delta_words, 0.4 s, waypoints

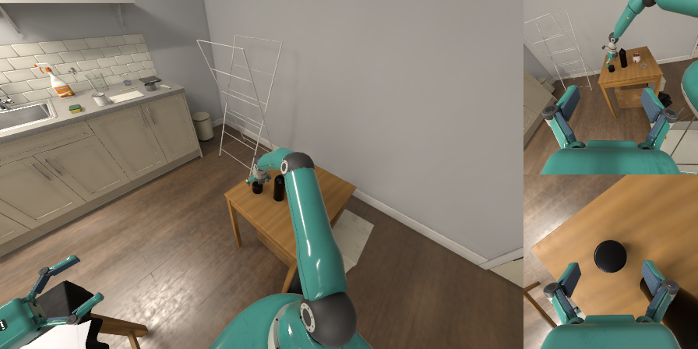R -21 720 670, -10 93 37, 97 0 25, 96. L -383 433 119, 59 17 79, 74 28 -61, 96. Camera 1521, 0 70 71, 100 0 0

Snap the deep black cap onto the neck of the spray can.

R left 3 down 27 away 11 tipaway 0 close 16 L right 1
